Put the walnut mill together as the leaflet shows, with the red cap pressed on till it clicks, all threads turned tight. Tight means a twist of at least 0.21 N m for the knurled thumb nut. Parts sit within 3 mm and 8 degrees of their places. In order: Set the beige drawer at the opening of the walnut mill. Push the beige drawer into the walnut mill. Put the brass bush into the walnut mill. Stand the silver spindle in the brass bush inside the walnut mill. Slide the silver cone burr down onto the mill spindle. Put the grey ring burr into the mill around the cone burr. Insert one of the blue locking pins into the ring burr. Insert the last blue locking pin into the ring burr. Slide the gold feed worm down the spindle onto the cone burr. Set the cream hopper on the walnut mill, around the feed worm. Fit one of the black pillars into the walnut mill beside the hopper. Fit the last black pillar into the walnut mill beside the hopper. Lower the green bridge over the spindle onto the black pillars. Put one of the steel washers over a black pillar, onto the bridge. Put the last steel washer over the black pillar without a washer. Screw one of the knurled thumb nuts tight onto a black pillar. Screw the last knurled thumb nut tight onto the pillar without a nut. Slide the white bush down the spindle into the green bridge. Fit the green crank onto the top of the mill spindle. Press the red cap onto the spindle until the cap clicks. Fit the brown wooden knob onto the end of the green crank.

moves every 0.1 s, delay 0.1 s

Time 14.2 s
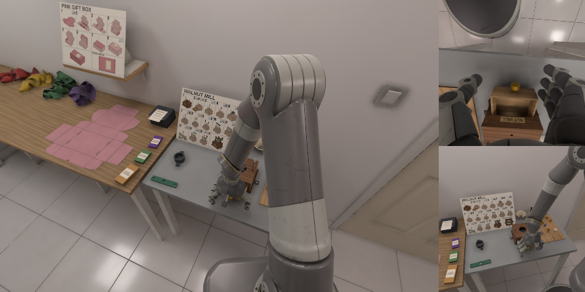C548 R513711355503600498407504537123t500425675i530572678m500572678r470573678e527550325

R521496479487500490500
R519497486489500491500
R515498496493500494500
R512499506496500497500
R510500516498500499500
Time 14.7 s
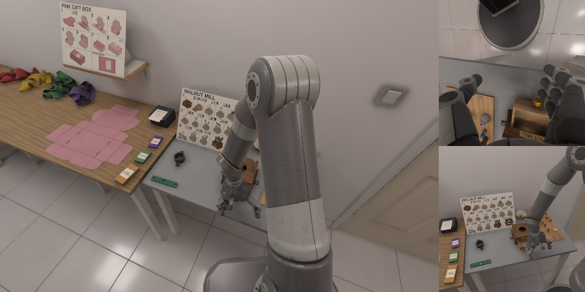C548 R523710345518596480409524534123t500425675i530572678m500572678r470573678e526551326

R509500521
R509500523
R508500521
R507499517
R506499513
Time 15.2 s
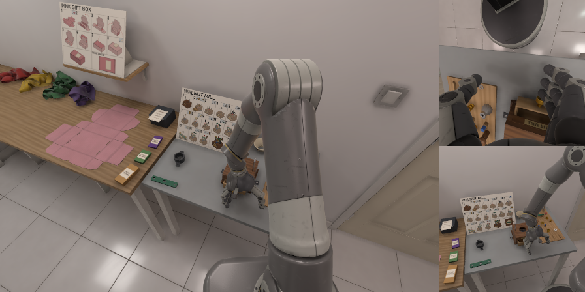C548 R528709355519596478409525533123t500425675i530572678m500572678r470573678e530554329

R504500510
R503500507
hold
hold
R500500500
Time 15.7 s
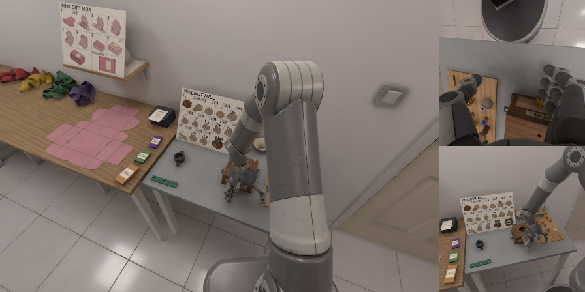C548 R530709360519596478409525533123t500425675i530572678m500572678r470573678e531556331

hold
R498496496
R496490488
R497482484501504500500
R502474488501510499500
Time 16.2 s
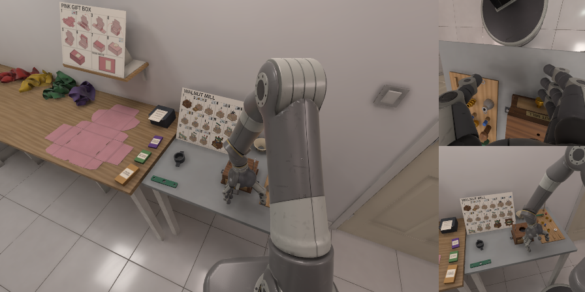C548 R529706356519596478410525534123t500425675i530572678m500572678r470573678e531554329

R509475491501514499500
R515484488502514499500
R516495487501512499500
R512504491501508500500
R506506495500505500500
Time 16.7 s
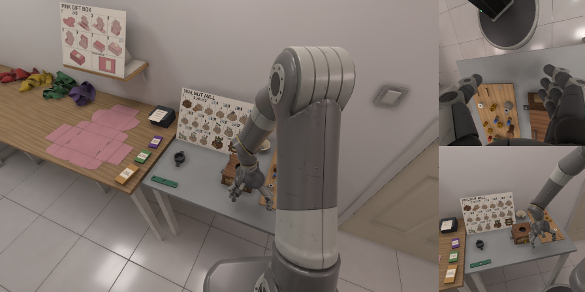C548 R534698350515596477420525555123t500425675i530572678m500572678r470573678e534545319

R502503498
hold
R500500500
hold
Rt500499501i500503500m500501500r500503500
Rt500494502i500517498m500506501r500516497
Rt500491502i500530493m500512501r500535490
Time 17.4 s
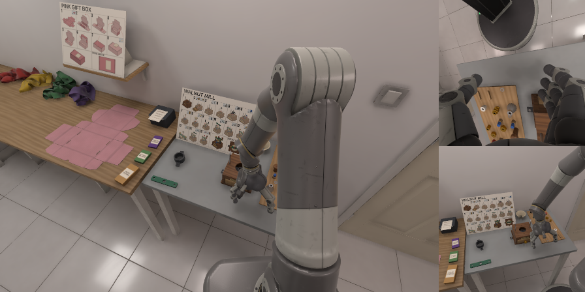C548 R536699349514596477422525557124t500425675i530573678m500572678r470573678e534545320

Rt500487501i500541485m500515500r500538486
Rt500487499i500536482m500512499r500535482
Ri500523485
Rr500511492
hold
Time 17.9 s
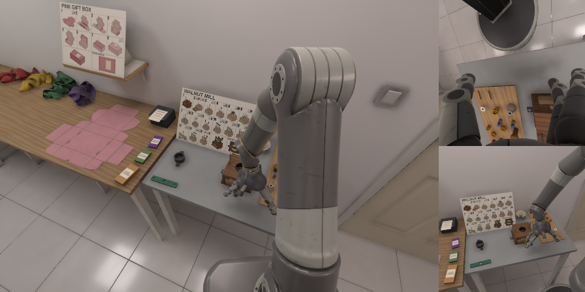C548 R536699349514596477422525557152t500409676i530621660m500590678r470621660e534545320

hold
R505493498501506499500t500509500m500491500
R511487496502512499500t500512500m500488500
R518485497503518499500t500511500m500489500
R524486501503522499500t500509499m500489499
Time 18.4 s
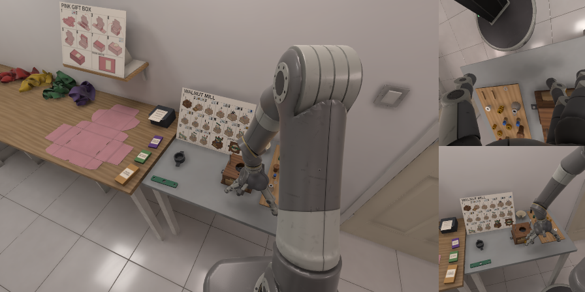C548 R538696348513596477428525564145t500414677i530624657m500583679r470625657e536543317

R530493509504524499500t500508500m500489500
R533500516504525498500t500507500m500489500
R534506521503526498500t500507500m500488500
R534508524503525498500t500507499m500488500
R535509524504525498500t500507499m500488500
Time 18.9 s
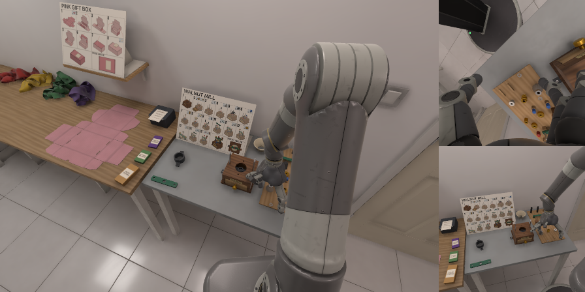C548 R554694354506598480465521591116t500426677i530624657m500566678r470625657e543543316

R535509523505525498500t500508499m500488500
R534509523504524498500t500508500m500488500
R534509524504524498500t500509500m500488495
R534509524505524498500t500510500m500488489
R535508523505525498500t500510500m500487483
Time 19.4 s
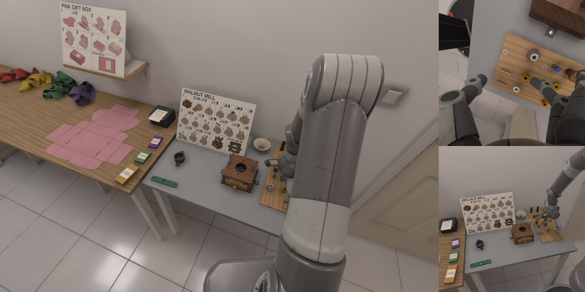C548 R573699367501599485512515598087t500437676i530624657m500547677r470625657e551551324

R534508523504525498500t500510500m500489487
R534509523504524498500t500509499m500489492
R533510524505524498500t500512492m500490498
R533510523505524498500t500512488m500494500
R530514523505524498500t500512484m500495500
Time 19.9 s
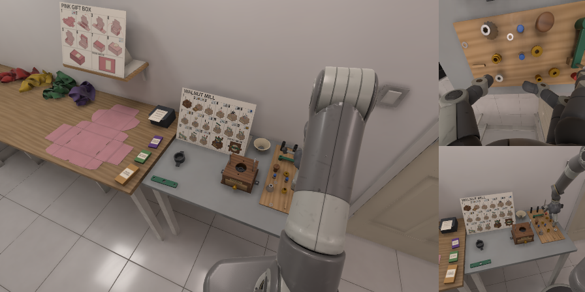C548 R592704380499600492557507582054t500451674i530624657m500529660r470625657e558560331

R525519522505524498500t500512488m500496500
R519521518504521498500t500509493
R514520514503516498500t500507498
R507517508502509499500t500505500
R502513503t500505501
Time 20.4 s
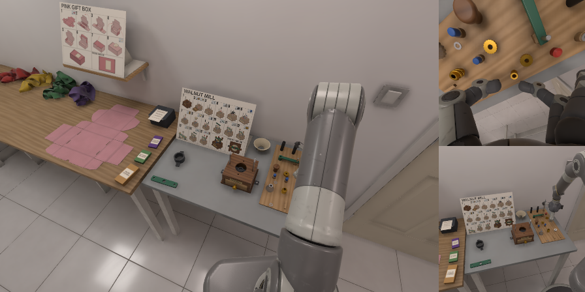C548 R605714391500600499585501552030t500469657i530624657m500523660r470625657e563573339

R500506500501501500500t500503500m500498499
R500501500t500505498i500496503m500493497r500498502
Rt500501499i500500501m500498499r500500499
R499500500t500504499i500497503m500495498r500498502
Rt500502501i500502498m500504502r500502498
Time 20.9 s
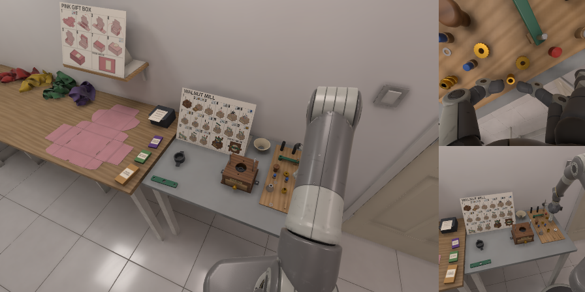C548 R605717392500600500587500549020t500474657i530622659m500518658r470623658e564575340

Rr500504496
R500502500r500503497
R499506500500499500500r500503497
R499507500r500504496
hold
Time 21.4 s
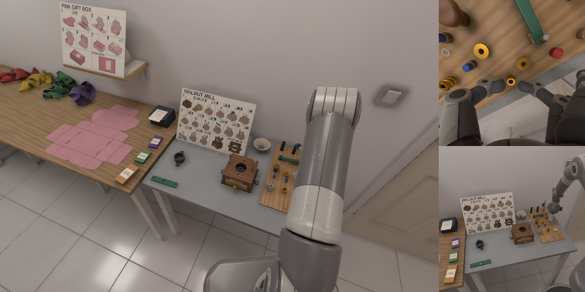C548 R605719392500600500587500550022t500476658i530624657m500522660r470622660e564576341

hold
hold
Rt500505500m500495500r500503497
hold
Rm500495500
Rt500504500m500495500
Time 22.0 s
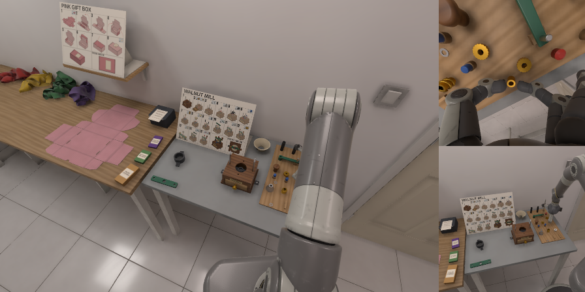C548 R605719392500600500587500550016t500479658i530624657m500519660r470621660e564576341

Rm500495500
Rt500503500m500495500
Rt500499499m500498499
Rt500501498i500499502m500496497r500502498
Rt500503497i500495504m500494496r500497502
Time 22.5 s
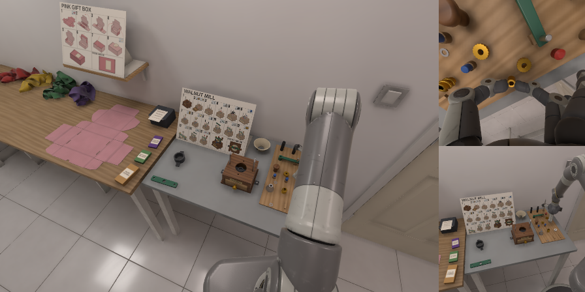C548 R605719392500600500587500550010t500481659i530624657m500515661r470621660e564576341

Ri500493506m500495497r500493505
Rt500504498i500492506m500494497r500493506
Ri500492506r500496503
Ri500492506r500498501
Ri500492505
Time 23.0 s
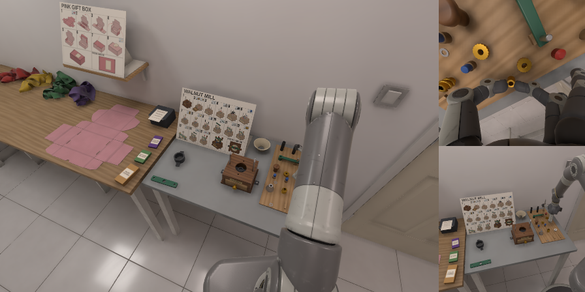C548 R605719392500600500587500550010t500481658i530616664m500514660r470611668e564576341

Ri500492505r500497502
R497494501i500492505r500495503
R492485502i500492505r500495503
R483476504i500492505
R472471507i500491504r500497502
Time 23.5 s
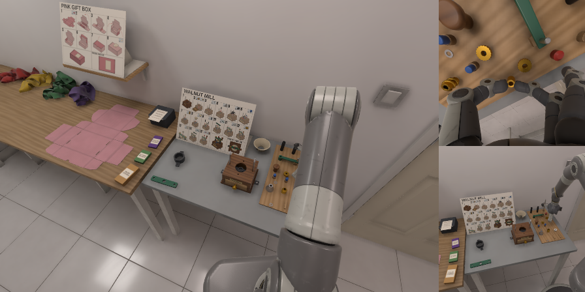C548 R603717393500600500587500550010t500481658i530604672m500514660r470605672e562574340

R464468509
R460467509
R459467509i500499501r500500499
R460467510
R459468510r500500499
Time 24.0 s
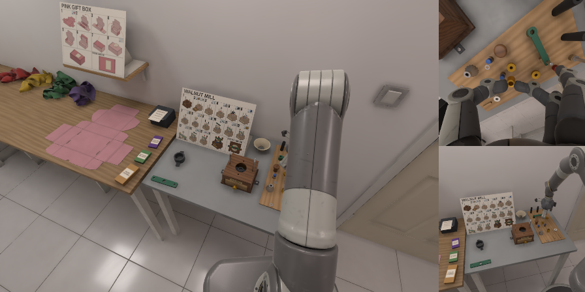C548 R584699397500600500587500550010t500481658i530595676m500514660r470602674e548562335

R457470510r500495502
R456474509i500499500r500493503
R454477509
R452486505
R450499499
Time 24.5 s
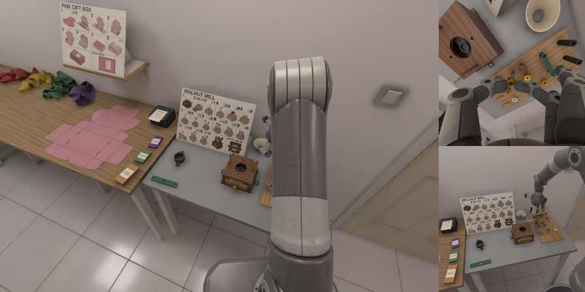C548 R561684403500600500587500550010t500481658i530594676m500514660r470596675e534554329

R451513493500500500500
R455522489
R461525487
R467522488
R476517491
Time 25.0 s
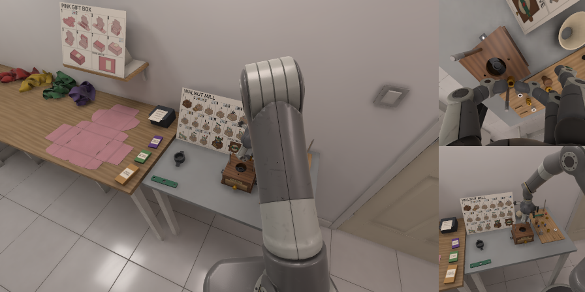C548 R535690399500600500587500550010t500481658i530594676m500514660r470596676e522554328

R485512494
R492509497
R497509499
R499507500
hold
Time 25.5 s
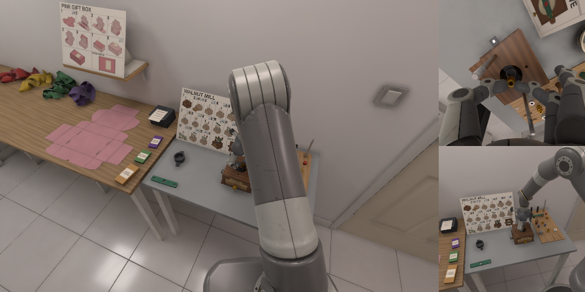C548 R527698396500600500587500550010t500481658i530594676m500514660r470596676e517557329

hold
hold
hold
R501504500499500501500
R501507500499500502500
R501509501499500502500
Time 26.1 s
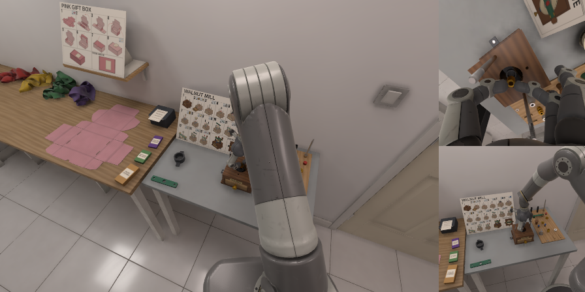C548 R527699396500600500587501550010t500481658i530594676m500514660r470596676e518557330

R500509501
R500509500
R500509500
R500505500
hold
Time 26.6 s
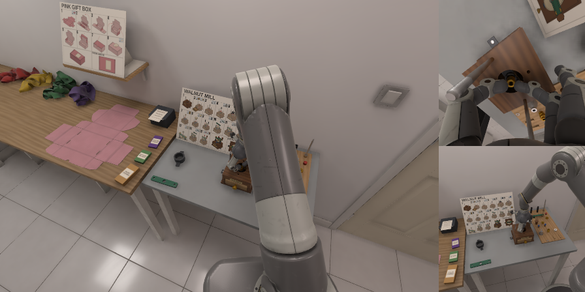C548 R527704397498600499587503550010t500481658i530594676m500514660r470596676e519561333

hold
R500501499m500496498
Rt500501499m500498499
R500500500t500499500m500501500
R500499500t500497500m500502500
R500494500m500503500
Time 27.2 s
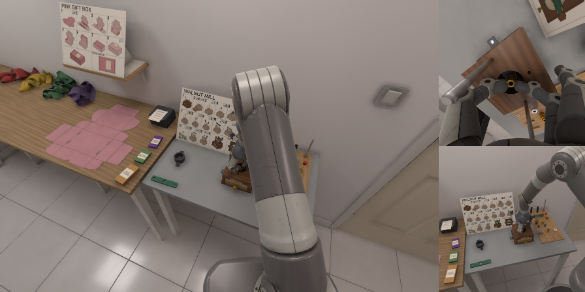C548 R527705397498600499587502550010t500480658i530594676m500514660r470596676e519561333

R500488500500499500500t500499500i500509496m500504500r500508496
R501481502500496500500i500519490r500518490
R503475504500491500500i500520489r500520488
R506470506500488500500i500518488r500519487
R509469508501486500500i500513490r500512491
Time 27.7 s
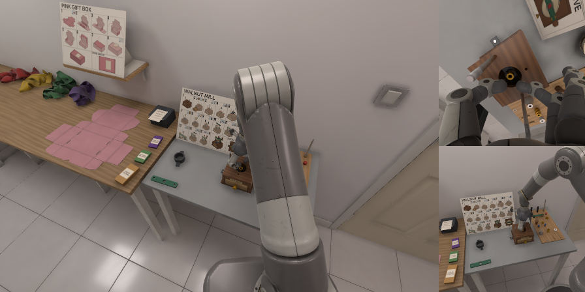C548 R528697397498600499583502556016t500479658i530610668m500518660r470610668e520557330

R511479512501486500500i500509492r500508493
R513492514500489500500r500505496
R509502512500492500500i500503497
R505507508500494500500
R502506503
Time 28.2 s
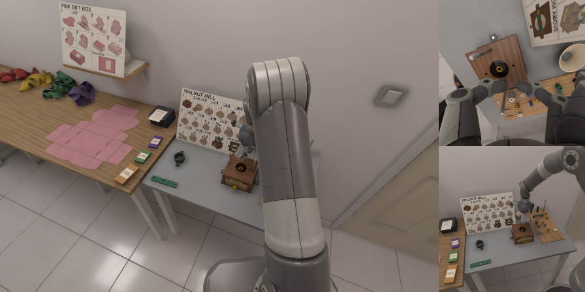C548 R533688403498600500568501573016t500479658i530624658m500519660r470624657e525554329

hold
hold
hold
Rt500498503m500503503
Rt500483514m500518513
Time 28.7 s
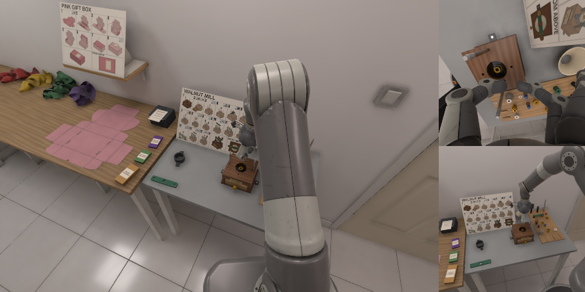C548 R534690404498600499566502575016t500479658i530624657m500519660r470625657e526556330

Rt500459522m500544521
Rt500441516m500558515
Rt500447506m500552504
Rt500464497
Rt500481496m500515497
